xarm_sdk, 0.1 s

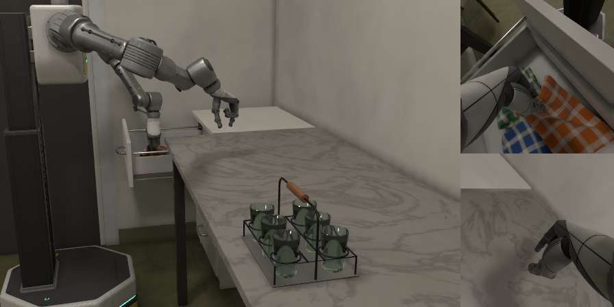R 618 -263 923, 0 0 -100, 96 29 0, 17, tips 15 27 134, 16 74 136, 7 47 80, -11 43 71. L 410 375 689, 4 44 -90, 7 89 44, 0, tips 17 -41 136, 17 -59 136, 7 -49 68, -11 -47 60. Base. Camera 145 -2074 1319, 25 93 -26, 96 -26 0
right.set_servo_cartesian([618.2, -263.0, 922.8, -179.9, 0.0, 107.0])
right.set_gripper_position(141)
right.move_thumb(14.7, 27.2, 134.2)
right.move_index(16.5, 73.9, 135.5)
right.move_middle(7.1, 47.3, 79.6)
right.move_ring(-10.7, 43.1, 71.4)
left.set_servo_cartesian([409.9, 375.1, 688.7, 153.6, 0.0, 175.3])
left.set_gripper_position(0)
left.move_thumb(16.9, -41.4, 135.5)
left.move_index(17.4, -58.6, 136.5)
left.move_middle(6.7, -48.7, 67.6)
left.move_ring(-10.7, -47.0, 60.2)
base.move(0.0, 0.0, 0.0)

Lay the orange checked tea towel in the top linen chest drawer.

right.set_gripper_position(143)
right.move_thumb(14.9, 27.1, 134.1)
right.move_index(16.8, 73.9, 135.8)
right.move_middle(7.1, 47.4, 79.8)
right.move_ring(-10.6, 43.3, 70.9)
left.set_servo_cartesian([411.4, 384.0, 710.1, 157.7, -0.2, 175.8])
left.set_gripper_position(2)
left.move_thumb(19.9, -64.2, 127.3)
left.move_index(21.6, -36.5, 127.7)
left.move_middle(6.7, -48.2, 68.0)
left.move_ring(-10.7, -46.4, 60.3)
